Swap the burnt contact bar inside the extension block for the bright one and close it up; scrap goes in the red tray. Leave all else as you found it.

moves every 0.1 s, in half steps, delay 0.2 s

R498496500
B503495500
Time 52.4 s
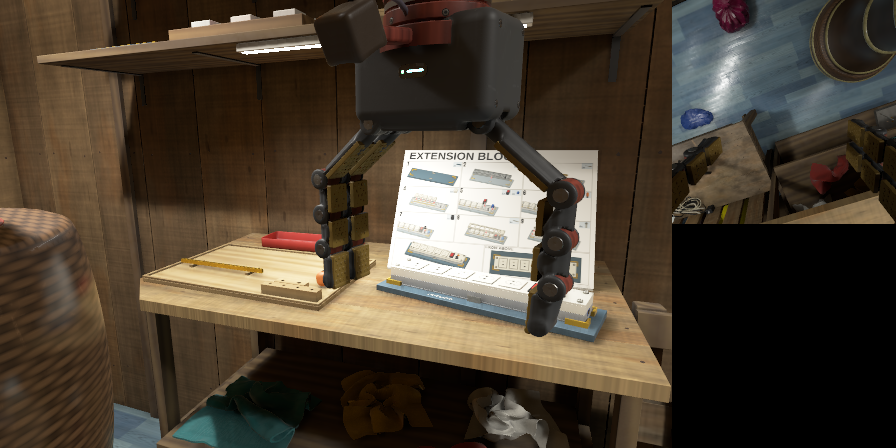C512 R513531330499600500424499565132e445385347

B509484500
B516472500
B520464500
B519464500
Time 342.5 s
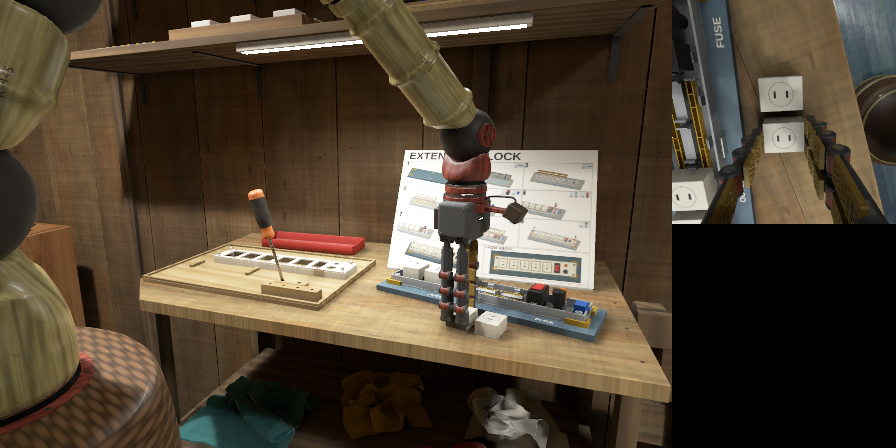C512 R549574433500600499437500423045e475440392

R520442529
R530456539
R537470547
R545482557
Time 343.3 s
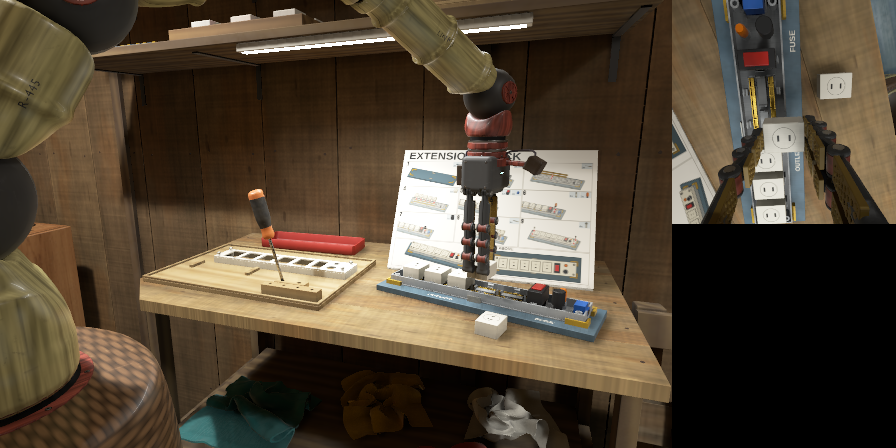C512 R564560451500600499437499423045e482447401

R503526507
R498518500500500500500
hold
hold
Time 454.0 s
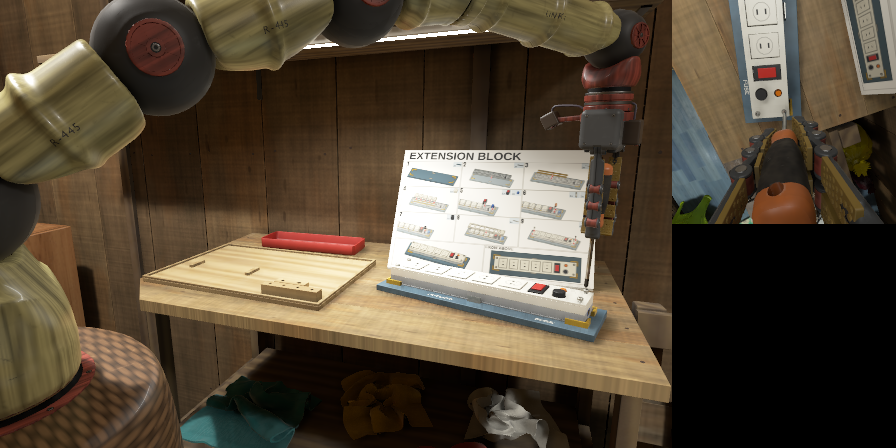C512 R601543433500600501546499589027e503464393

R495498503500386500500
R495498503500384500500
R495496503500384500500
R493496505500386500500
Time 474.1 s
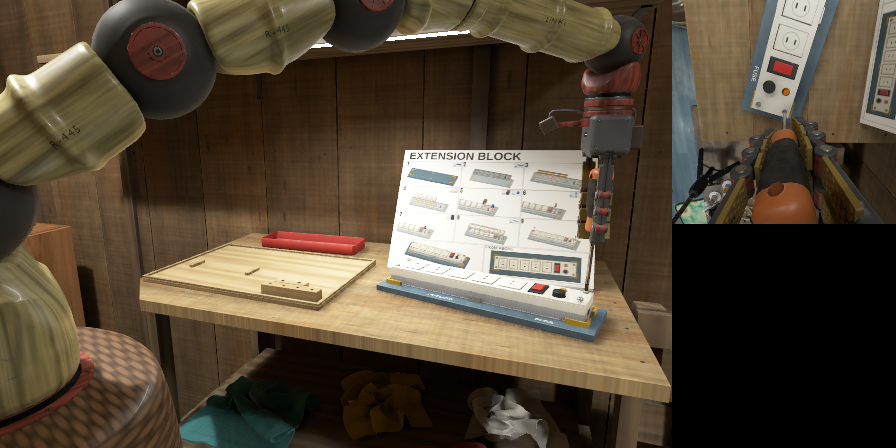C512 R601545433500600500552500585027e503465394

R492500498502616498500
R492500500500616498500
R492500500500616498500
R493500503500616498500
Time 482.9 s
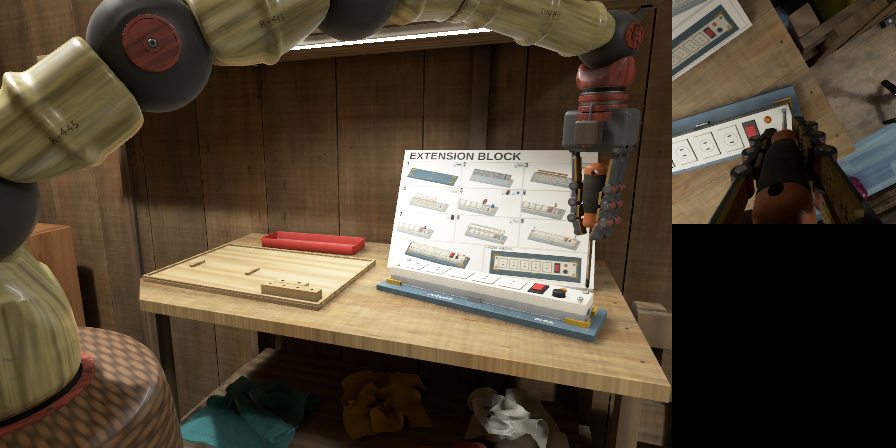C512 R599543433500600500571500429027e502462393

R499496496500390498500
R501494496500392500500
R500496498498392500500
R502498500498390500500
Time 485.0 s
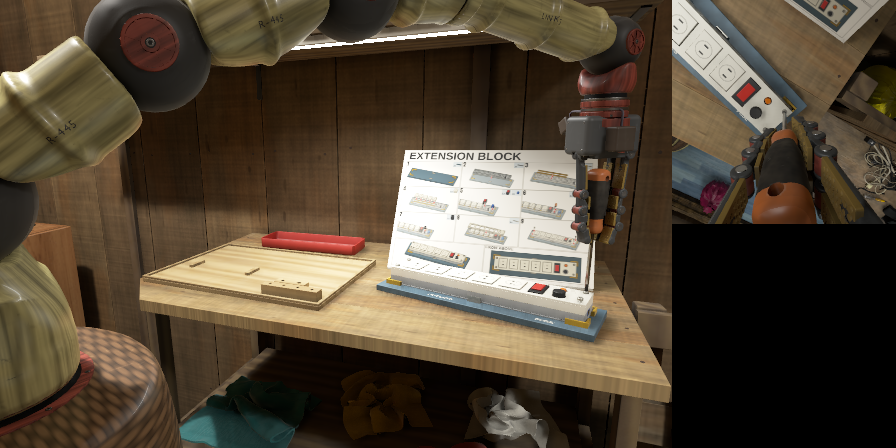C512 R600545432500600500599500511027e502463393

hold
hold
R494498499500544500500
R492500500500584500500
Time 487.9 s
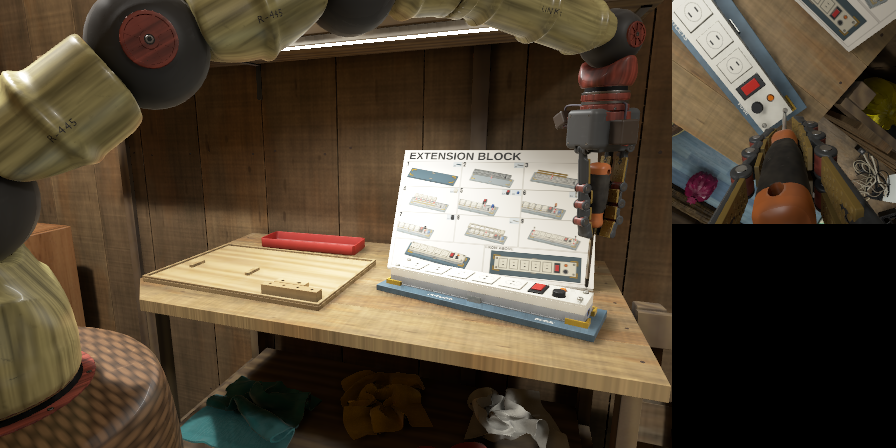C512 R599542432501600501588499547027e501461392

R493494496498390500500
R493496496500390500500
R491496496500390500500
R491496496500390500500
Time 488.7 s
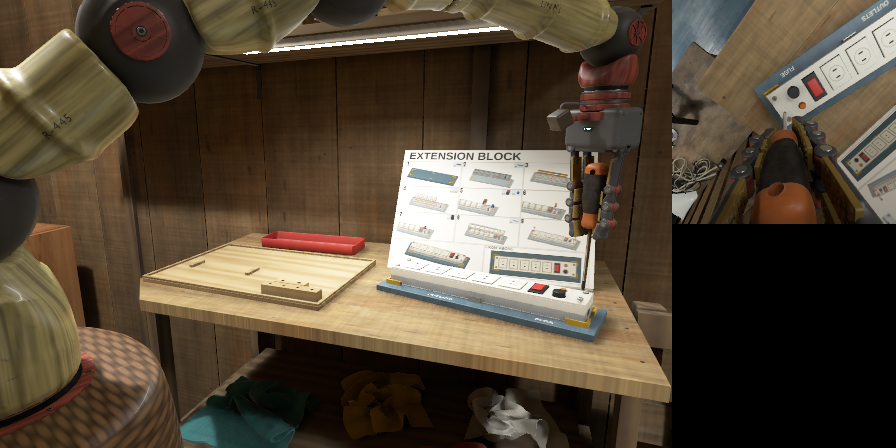C512 R598542430500600500447500585027e500458391

R487496495500392500500
R487494495500390500500
R487494493500390500500
R485496493498390498500
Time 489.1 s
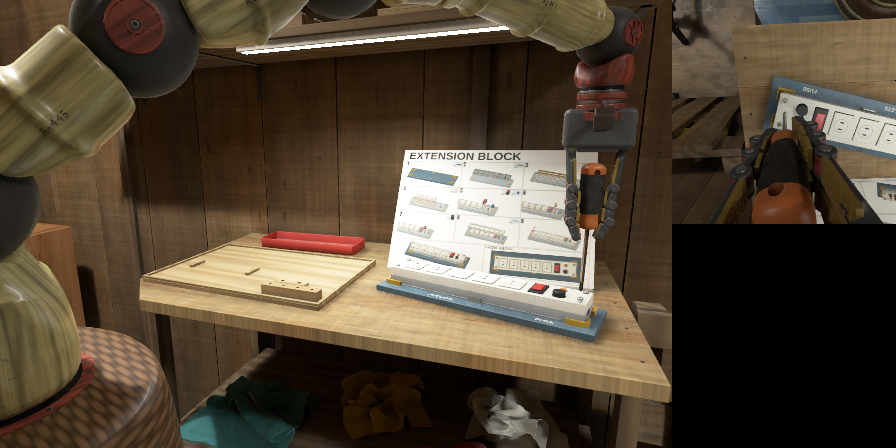C512 R596542429499600501402499519027e498456391

R485496493498390498500
R485494493500390500500
R486496489500390502500
R488496487500390500500
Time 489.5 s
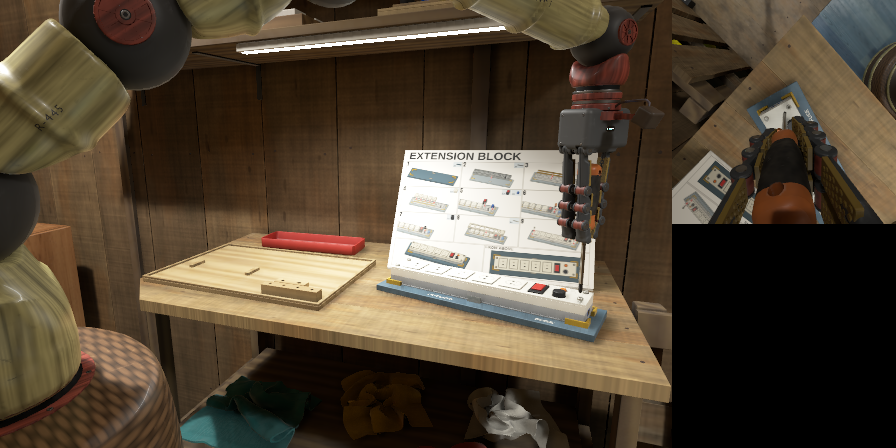C512 R594542428500600500414500449027e496453390

R488494489500392500500
R488494491500402500500
R490496492500418500500
R493494494500452500500
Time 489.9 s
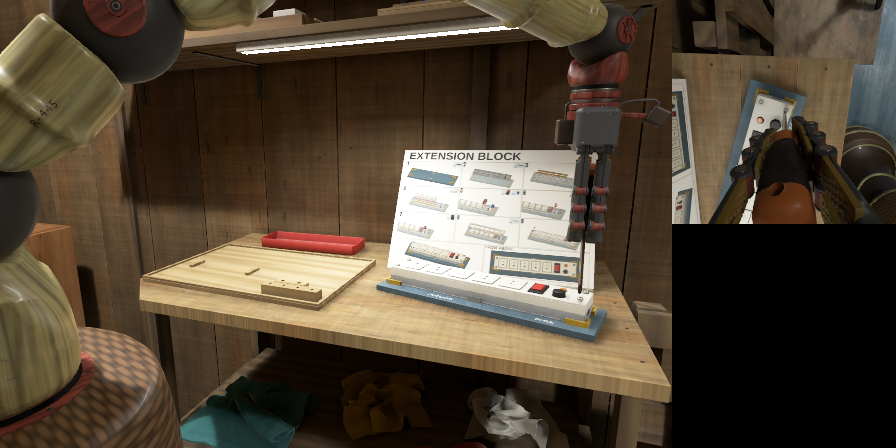C512 R591542425499600500488500401027e495450388

R497496497500484500500
hold
hold
hold
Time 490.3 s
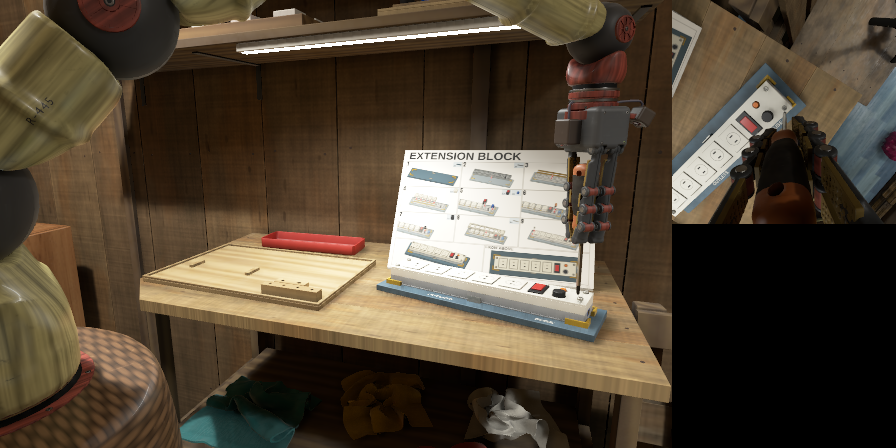C512 R591542425499600500517500402027e494450388

R496494501500498498500
R498496502
R500498500
R502502500
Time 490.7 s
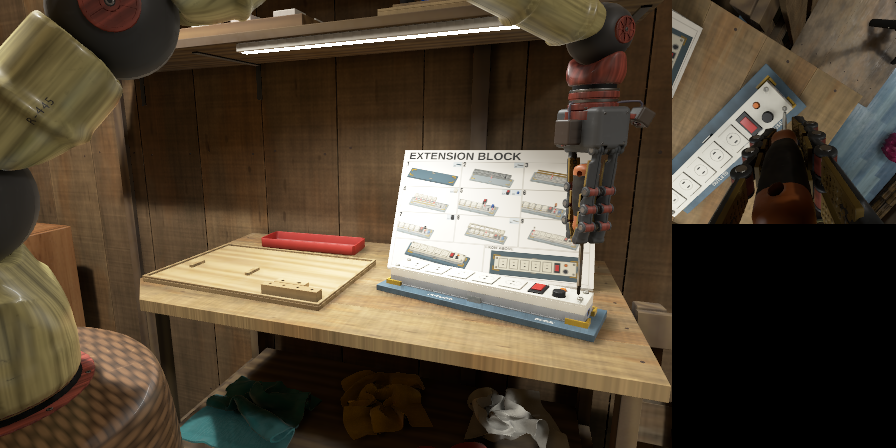C512 R591542425500600500518500402027e494450388

R500506500
R498506500500526500500
R498500502500572500500
R497498503500604500500
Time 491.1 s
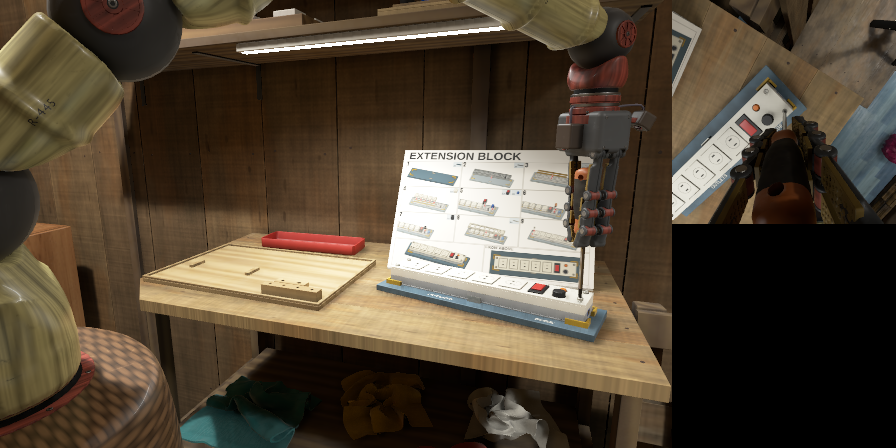C512 R592544425500600500511500401027e495451388

R497498503500614500500
R499496504500614500500
R500498502502614500500
R500498500502616500500
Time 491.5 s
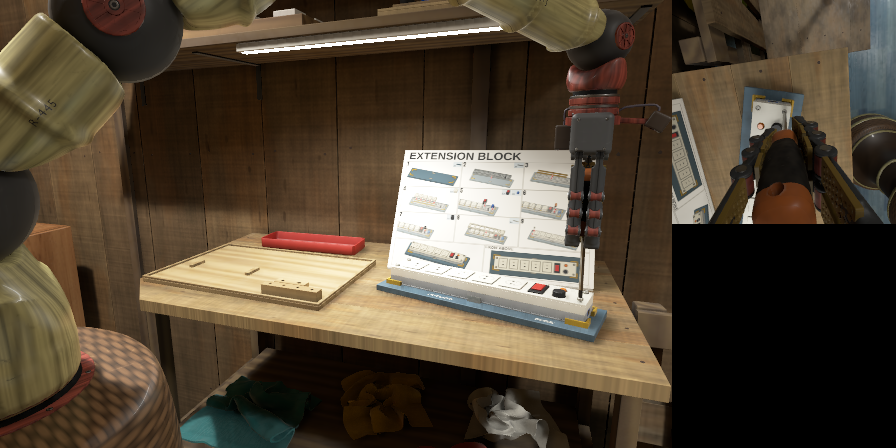C512 R592544426500600500443500418027e495451389

R500498500502616500500
R500500500502614502500
R500500498502614502500
R500500498502616500500
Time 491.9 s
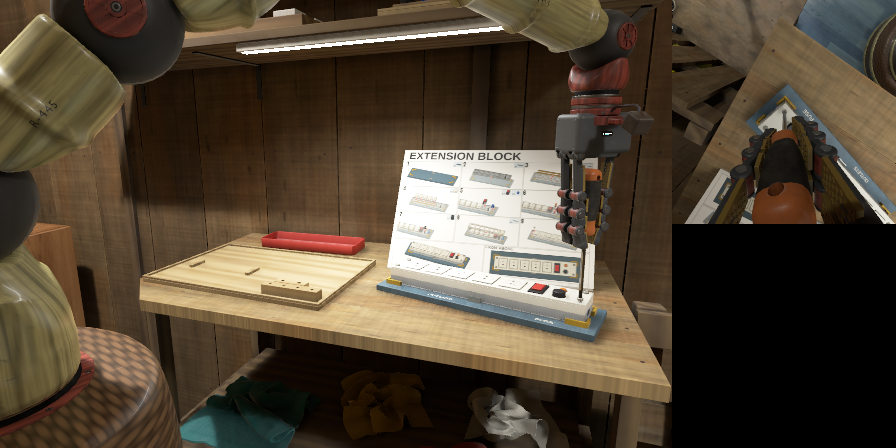C512 R593544426500600500400500500027e496452389

R498500498502616500500
R498500498502616500500
R497500495502614500500
R497500495502614500500
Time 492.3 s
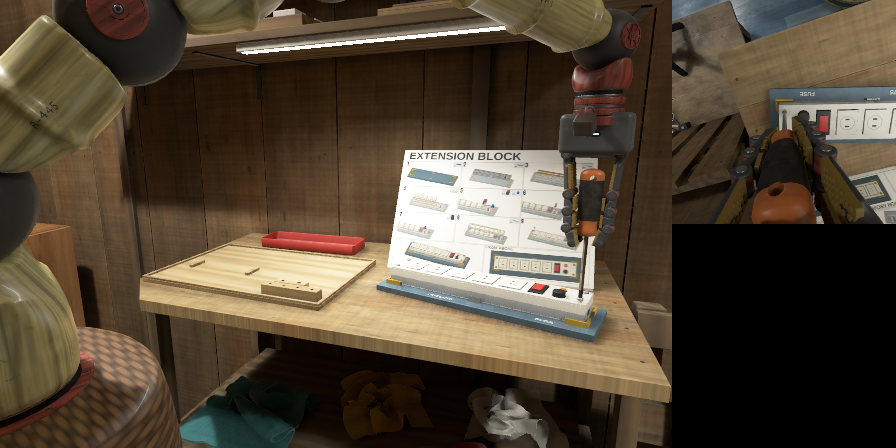C512 R594544425500600500435500576027e497453389

R495500495502616500500
R495500497502616500500
R495500497502614500500
R493500496502614500500
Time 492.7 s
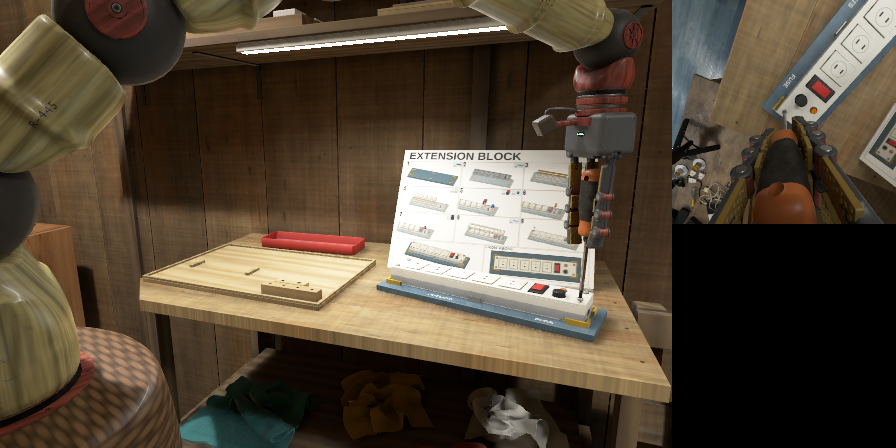C512 R594544424501600500516500599027e496452388

R493500496502616500500
R492500498502616500500
R492500498502614500500
R492500500500614500500
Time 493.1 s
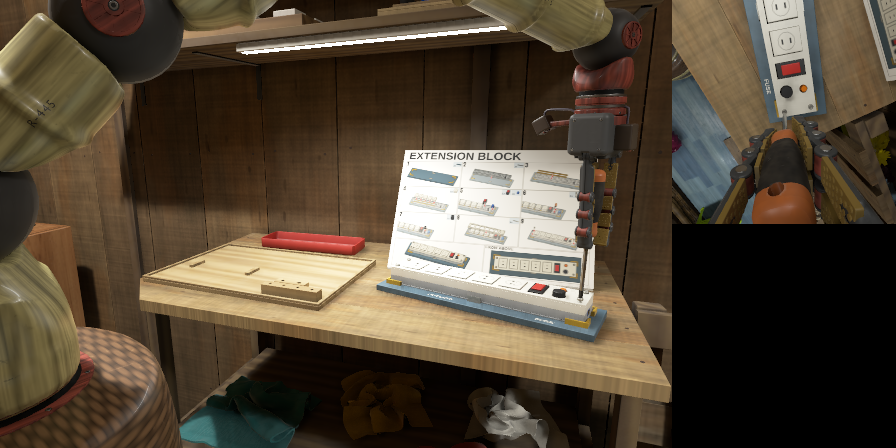C512 R593544424501600500586500552027e496452388

R491500502500616500500
R491500502502616500500
R491500502502614500500
R494500501502588500500
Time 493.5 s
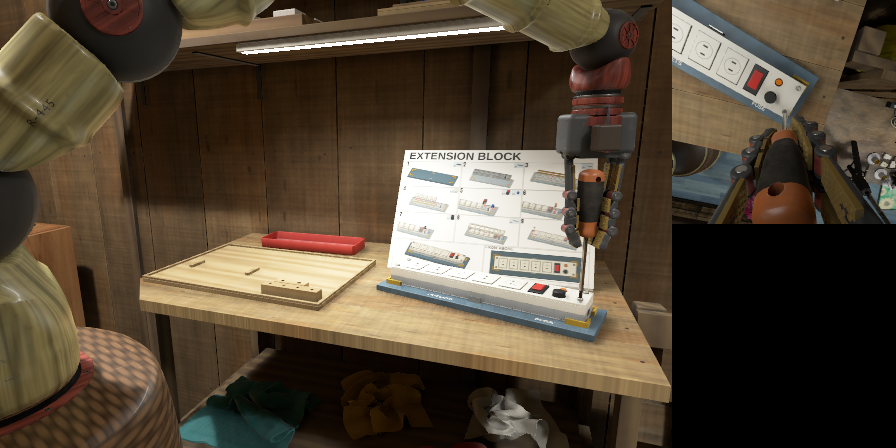C512 R592544424500600499595500469027e495451388

R494500501500544500500
hold
hold
R496500499
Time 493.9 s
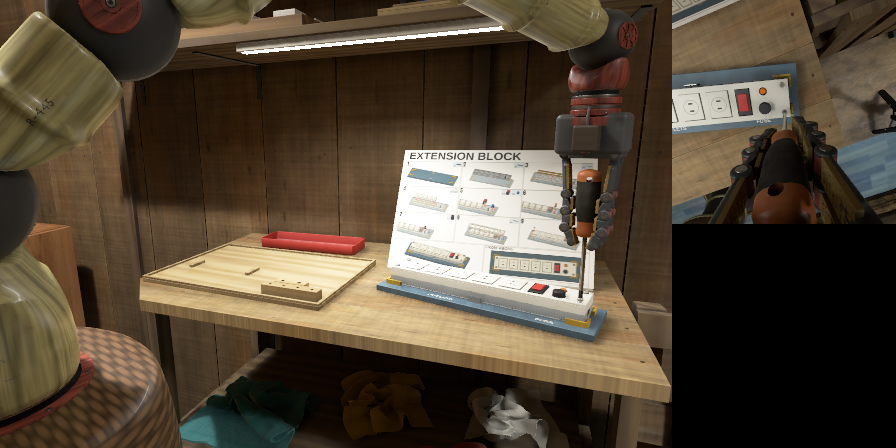C512 R592544424500600499574499433027e495451388

R496496499500496500500
R496488499500492500500
R497484497500466500500
R498484498500424500500
R501492496500396500500
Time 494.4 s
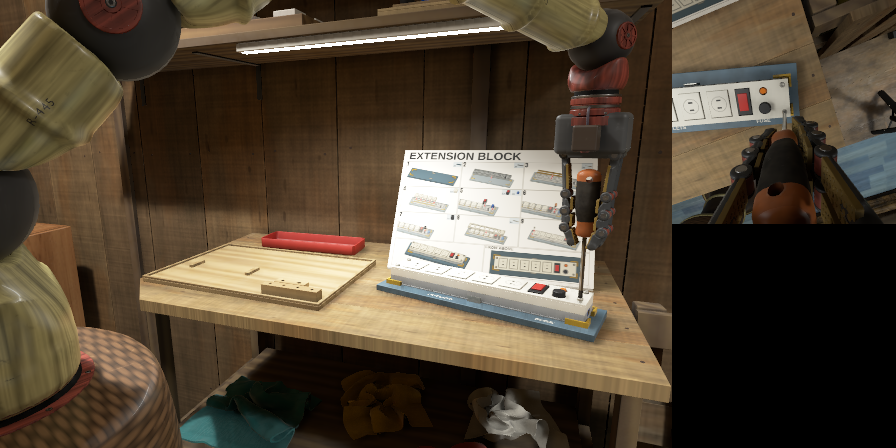C512 R592544424500600499576499435027e495451388

R501496496500386500500
R502496498500386500500
R502494500500386500500
R502494500500386500500
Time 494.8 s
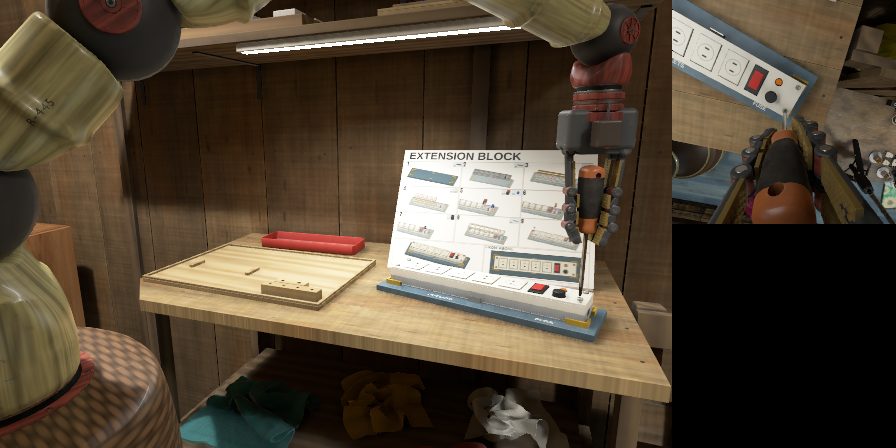C512 R592543423500600500600500509027e495451388

R502494500500384500500
R500496502500384500500
R497498503500386500500
R497496503500386498500
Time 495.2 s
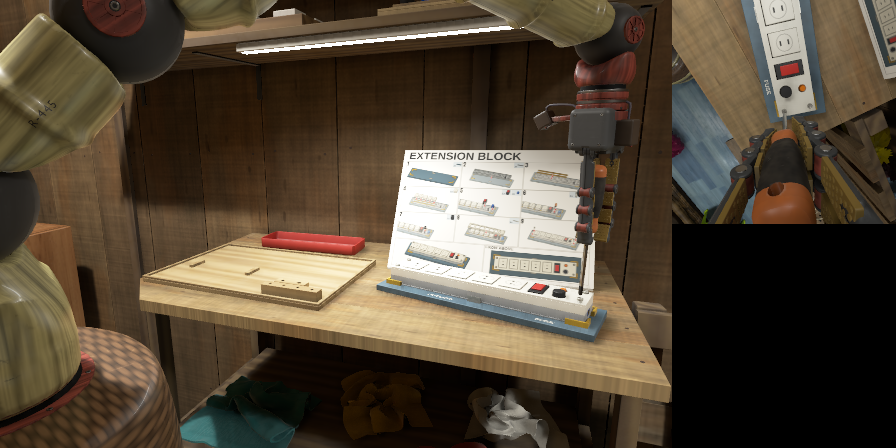C512 R594542424500600500558500582027e496452388

R499496504500386498500
R497496503498384500500
R495496505498384500500
R495496505500386500500
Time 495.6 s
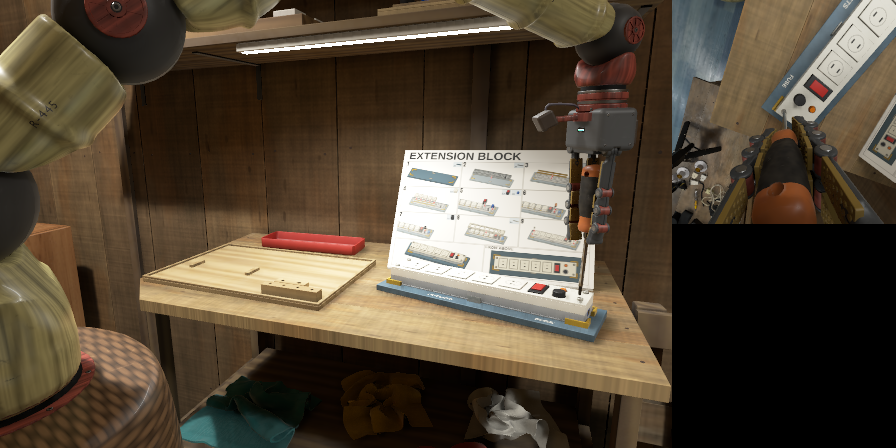C512 R594543425500600501476499597027e496453388

R493494503500386500500
R493494503500384500500
R493494503500384500500
R491496502500386500500
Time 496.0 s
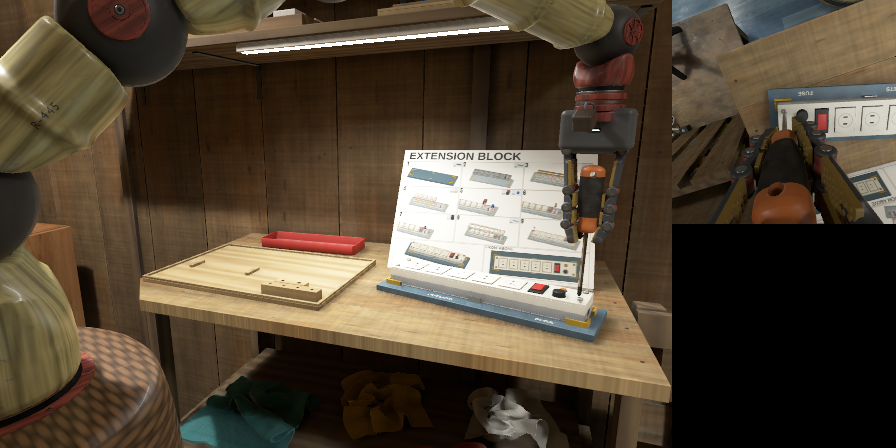C512 R593543426499600500410499544027e496453389

R492498500500386498500
R492496498500386498500
R492494498500384500500
R494494499500410500500
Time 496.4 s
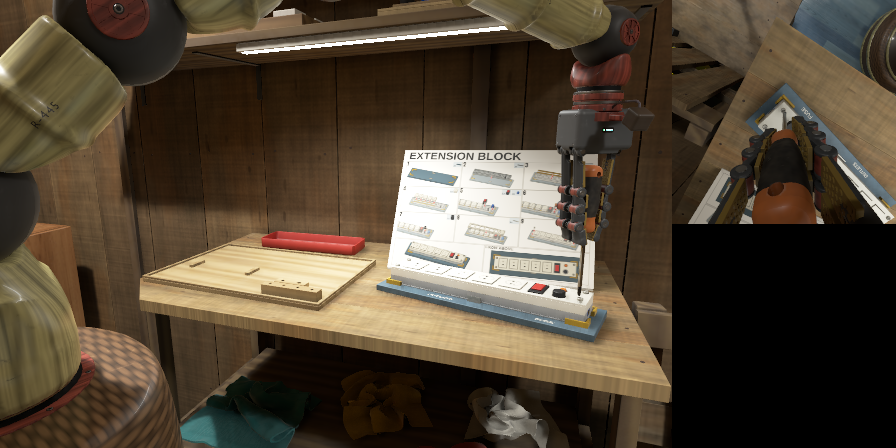C512 R592543426499600500408500461027e496452389

R496496499500456500500
hold
hold
hold
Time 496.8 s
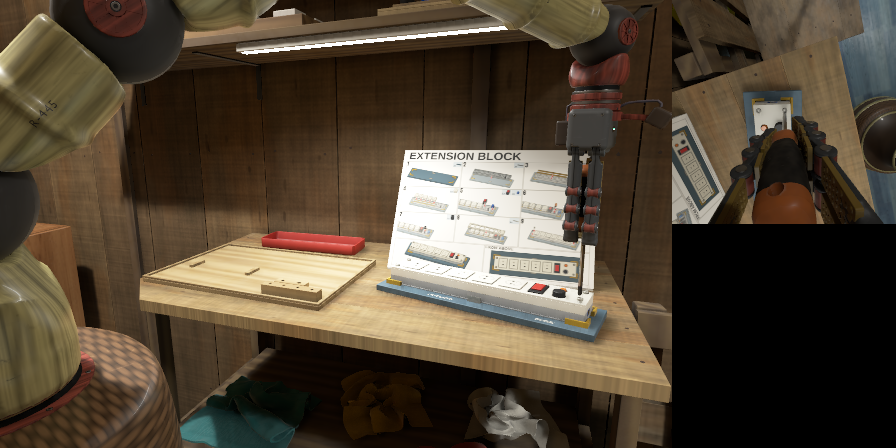C512 R592543426499600500439500420027e496452389

hold
R496504499
R497512497500508500500
R498510500500548500500
R500502500500592500500
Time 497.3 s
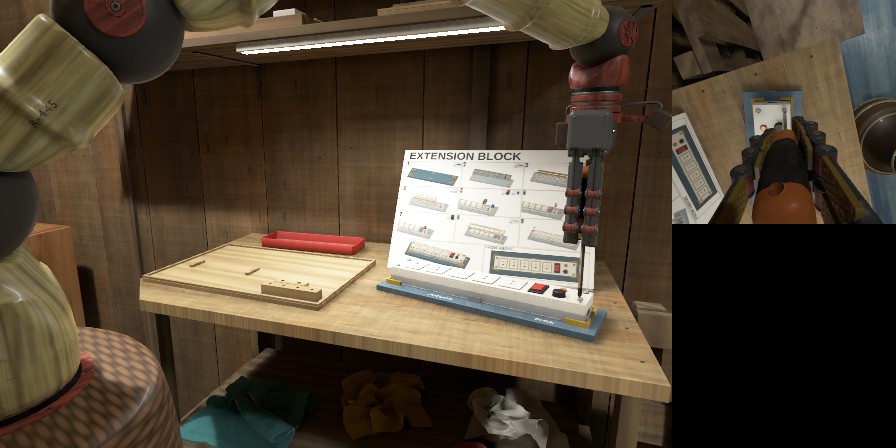C512 R592544426499600500438500422027e496452389

R500502500500612500500
R500502500500616500500
R500502498500616500500
R500502498500618502500
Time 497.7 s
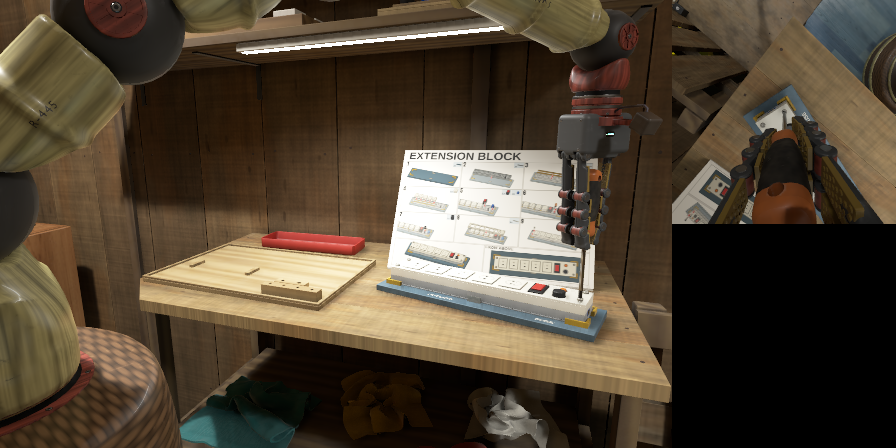C512 R593544426500600500401500486027e496453389

R501502496502618500500
R499502496502616500500
R499502496500616500500
R499502496500618500500
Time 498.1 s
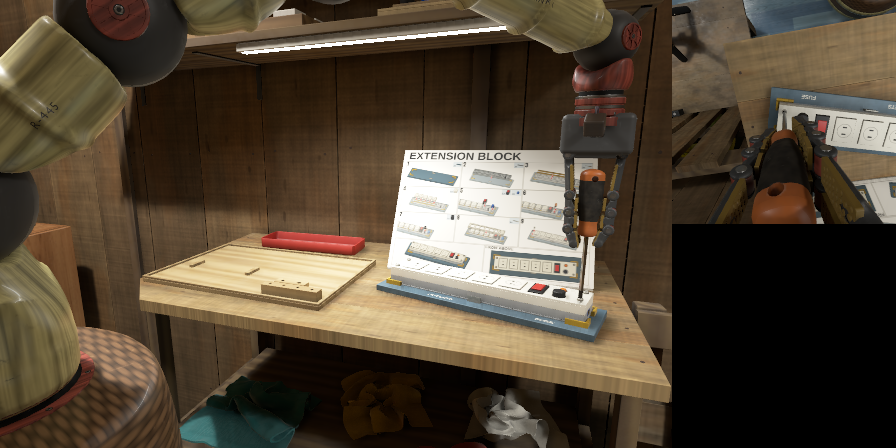C512 R594544425500600501419500558027e497453389

R497502495500618500500
R495500495502618500500
R495502495502616500500
R493502494500616500500
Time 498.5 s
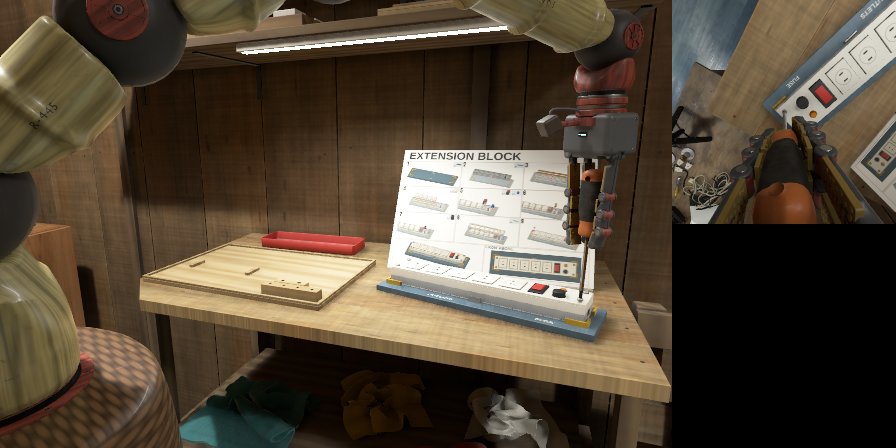C512 R594544424500600500503500600027e497453388

R493502496500618500500
R493500496500618500500
R492502498502618500500
R492502498500616500500
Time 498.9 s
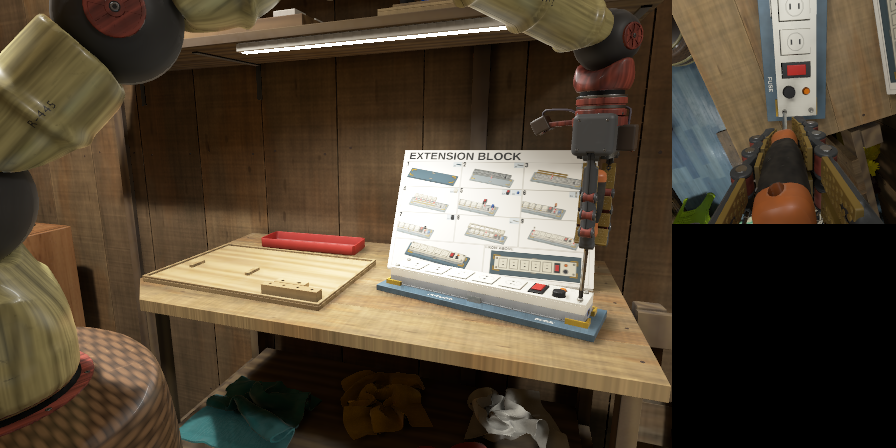C512 R593544424500600500578500562027e496452388

R492502500500616500500
R492502500500618498500
R491502502500618498500
R493500503500608500500
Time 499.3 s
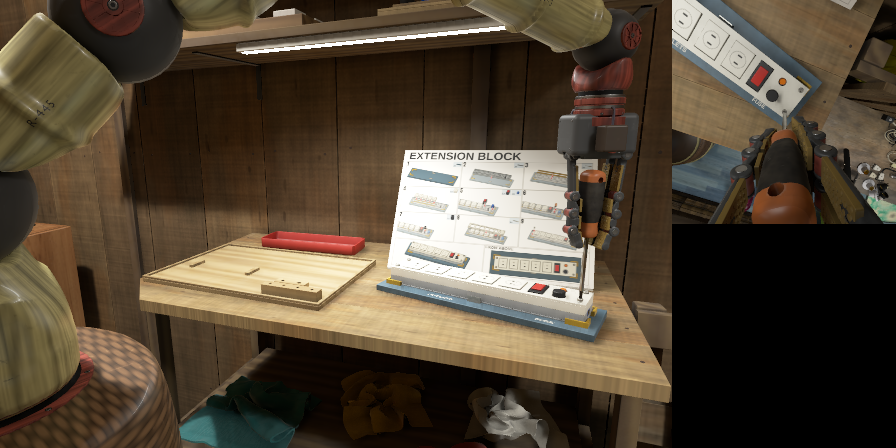C512 R592544424500600499600500491027e496452388

R496492501500564500500
R496484499500510500500
R497484497500452500500
R499486496500408500500
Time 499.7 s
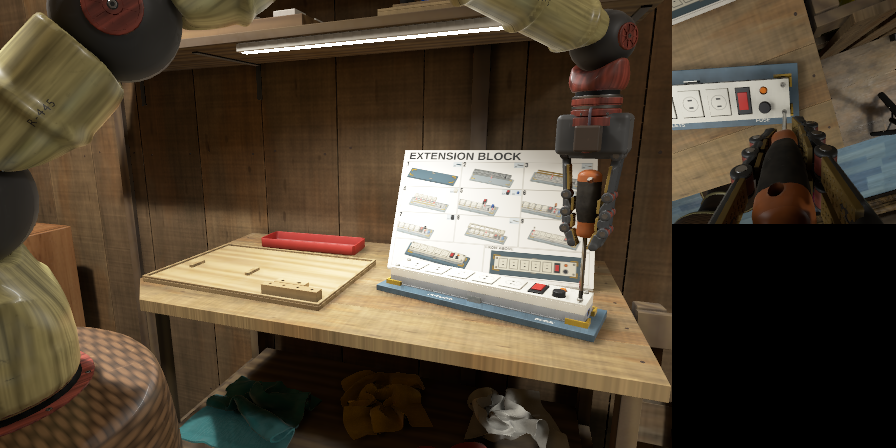C512 R592544424500600499578500438027e495451388

R501494496500388500500
R502496498500386500500
R502496500500386500500
R502494500500386500500
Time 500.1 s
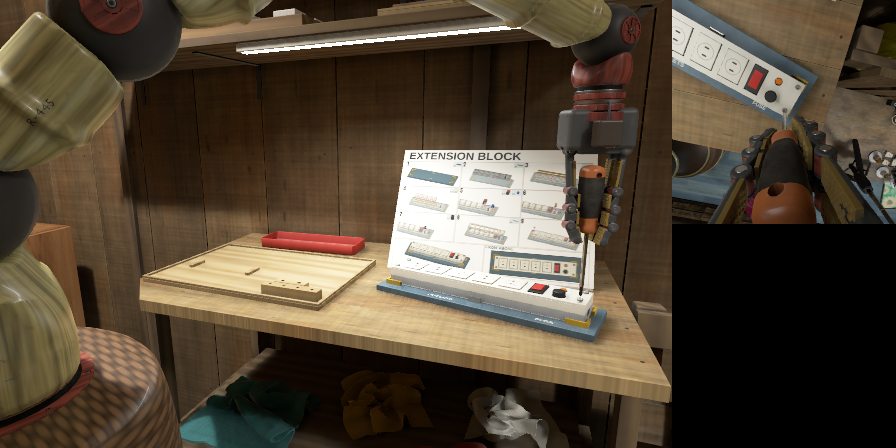C512 R593543423500600499600500509027e495451388

R500496500500386500500
R500496500500384500500
R500496502500384500500
R499496504500386500500
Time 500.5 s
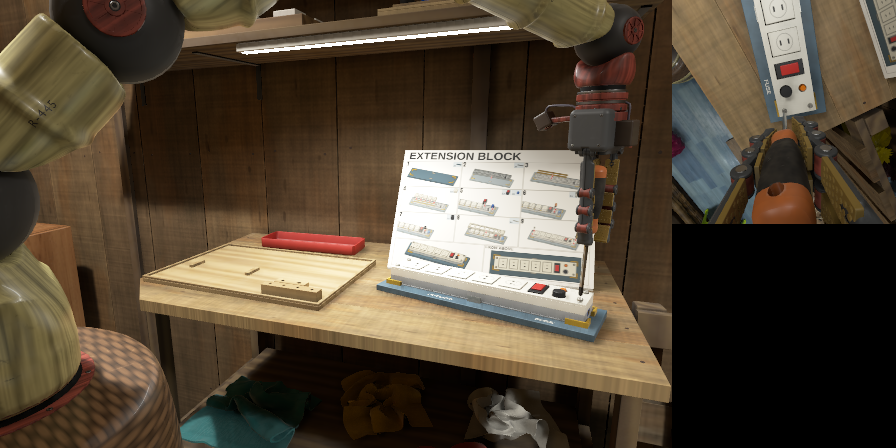C512 R594543424500600500558500582027e496452388

R499496504500386500500
R497496503500384500500
R495496505500384500500
R495496505500386498500
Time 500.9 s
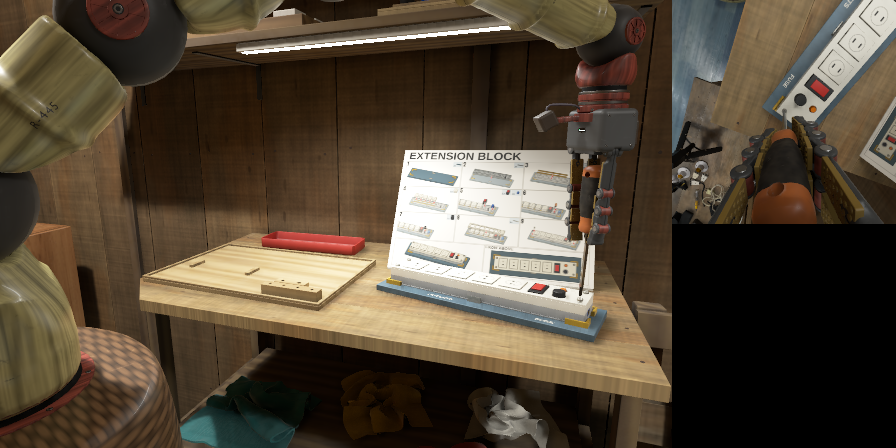C512 R594543425500600500475500597027e497453388

R495494503500386498500
R493494503500386500500
R493496503498384500500
R493498503498384500500
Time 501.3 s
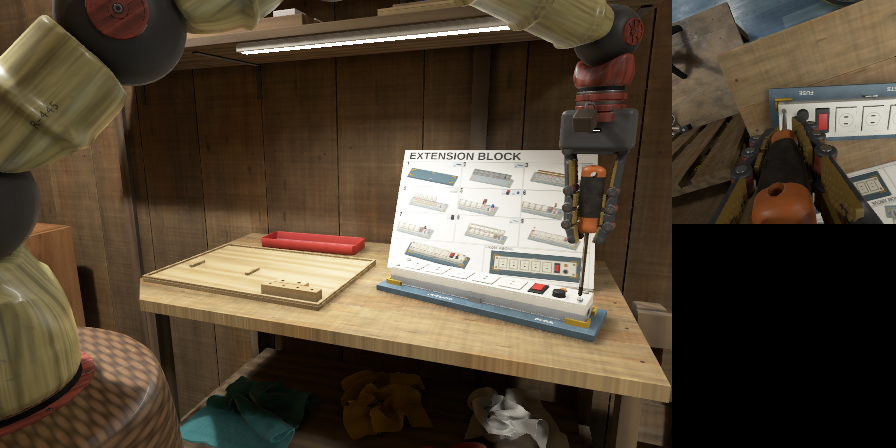C512 R594543425500600501411499545027e496453388

R492496500500386500500
R492494500500386500500
R492494498500384500500
R492496498500392500500
